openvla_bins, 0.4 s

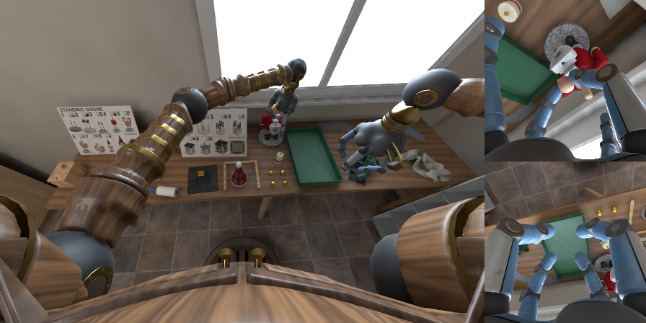R 402 0 585, 0 54 84, -57 -69 44, 54, tips 0 -36 179, 37 0 179, 0 37 179, -37 0 179. L 197 -246 874, -1 35 94, -100 4 -2, 22, tips 0 21 178, 117 0 176, 0 -20 179, -117 0 177. Base. Head 0 57. Camera 869, 0 -54 -84

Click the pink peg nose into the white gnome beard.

128 128 128 128 128 128 70 128 128 128 128 128 128 128 128 128 128 128 128 129 136 155 129 119 136 10 128 128 128 134 128 125 128 127 128 123 128 125 128 128 128 128 128
